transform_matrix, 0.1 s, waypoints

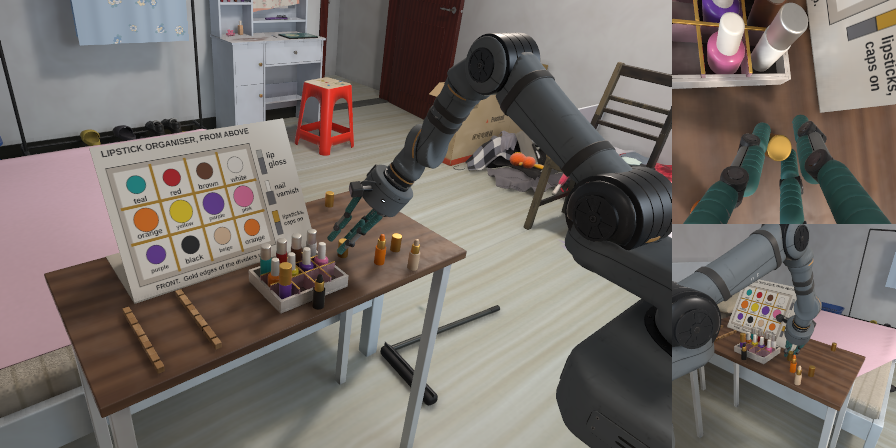R 731 40 796, 40 34 -85, 65 55 53, 28. Base. Camera -10 655 1375, 68 -55 -48, -60 -80 6
matrix: -0.647 0.647 0.404 0.731 0.763 0.548 0.343 0.040 0.001 0.530 -0.848 0.796; gripper: 0.028
base: 0.000 0.000 0.000

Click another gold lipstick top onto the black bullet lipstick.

matrix: -0.646 0.651 0.398 0.731 0.763 0.550 0.339 0.040 0.001 0.523 -0.852 0.806; gripper: 0.020
